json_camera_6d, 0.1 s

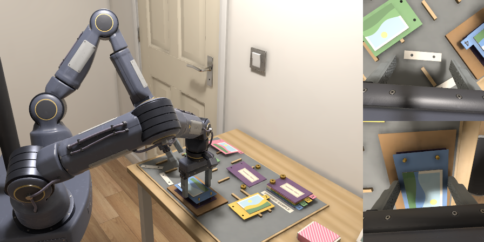R 50 221 1279, 1 90 44, -81 27 -52, 84. L -12 131 1428, 49 81 33, -12 43 -89, 94. Base. Camera 805, -2 -90 -44
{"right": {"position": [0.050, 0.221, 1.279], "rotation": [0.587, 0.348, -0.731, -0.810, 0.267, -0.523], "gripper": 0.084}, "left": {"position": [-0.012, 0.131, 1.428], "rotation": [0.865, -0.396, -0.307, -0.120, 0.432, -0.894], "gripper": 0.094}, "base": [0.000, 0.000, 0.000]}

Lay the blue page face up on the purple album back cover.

{"right": {"position": [0.050, 0.230, 1.283], "rotation": [0.587, 0.357, -0.726, -0.809, 0.268, -0.523], "gripper": 0.075}, "left": {"position": [-0.012, 0.131, 1.428], "rotation": [0.866, -0.395, -0.308, -0.120, 0.433, -0.893], "gripper": 0.094}, "base": [0.000, 0.000, 0.000]}
